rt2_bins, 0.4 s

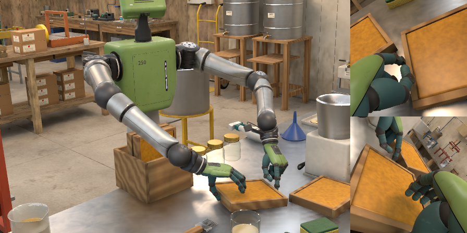R 719 -74 906, 19 29 -94, 41 85 34, 64, tips 15 5 124, 21 84 126, 4 85 125, -12 85 122, -28 87 109. L 688 118 876, -11 -29 -95, -99 5 10, 0, tips 33 -78 95, 25 -112 121, 5 -40 64, -10 -38 59, -22 -37 55. Camera 1857 -992 1626, -81 51 -30, 54 84 -4

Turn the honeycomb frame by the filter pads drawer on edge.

0 129 141 166 110 119 134 140 129 130 127 128 128 128 128 128 128 128 128 128 128 128 128 133 141 127 128 128 128 255 128 128 128 130 129 128 128 128 128 128 128 128 128 128 128
